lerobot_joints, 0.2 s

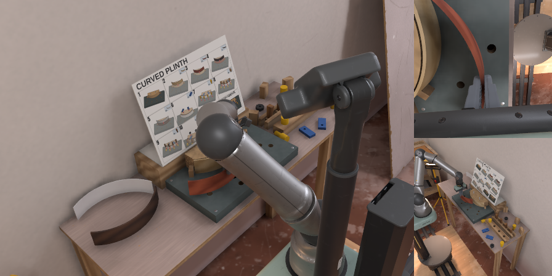R joints 126 -38 99 125 46 58 -143, 425 -66 963, 0 1 -100, -100 0 0, 5. Torso joints 507. Base. Camera -334 694 1958, 58 -52 -63, -71 -70 -7
{"j1.pos": 126.1, "j2.pos": -37.6, "j3.pos": 99.2, "j4.pos": 124.5, "j5.pos": 45.5, "j6.pos": 58.5, "j7.pos": -142.8, "grip.pos": 4, "t1.pos": 506.8, "forward.pos": 0.0, "left.pos": 0.0, "turn_left.pos": 0.0}

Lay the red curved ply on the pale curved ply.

{"j1.pos": 137.6, "j2.pos": -38.9, "j3.pos": 103.7, "j4.pos": 119.8, "j5.pos": 45.7, "j6.pos": 59.0, "j7.pos": -148.0, "grip.pos": 0, "t1.pos": 505.5, "forward.pos": 0.0, "left.pos": 0.0, "turn_left.pos": 0.0}
